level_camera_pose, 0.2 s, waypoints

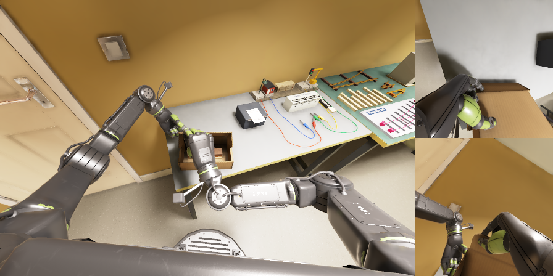R -71 407 329, -45 36 82, 1 -91 41, 0, tips 16 43 124, 16 55 126, 7 45 63, -10 42 57, -22 41 51. L -86 522 428, 77 32 -55, 9 -91 -40, 48, tips 15 -4 125, 15 -90 125, 6 -43 74, -10 -40 66, -21 -39 60. Base. Head 5 52. Camera 618, 0 79 61, 100 0 0
R482602332455536582501409541000t500500500i500500500m500500500r500500500l500500500 L479631357577532445509409460048t500500500i500500500m500500500r500500500l500500500 B500500500 E500500

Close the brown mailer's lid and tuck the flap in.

R482604331455524586501404527000t502524488i505472485r500501499l501500500 L479631357577532445509409460047i500501500
